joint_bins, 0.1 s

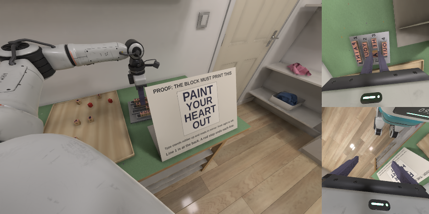R joints 155 31 -114 94 -36 101 -123, 343 -146 377, 0 0 -100, 0 100 0, 128. L joints 107 66 -106 96 -84 88 -8, 464 385 84, 1 0 -100, -61 -79 -1, 19. Torso joints 289. Base. Head 34 43. Camera 139 46 464, 61 41 -68, 56 -83 0

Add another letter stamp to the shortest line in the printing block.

128 128 128 128 128 128 128 255 127 128 128 128 128 127 128 0 128 128 128 128 128 128
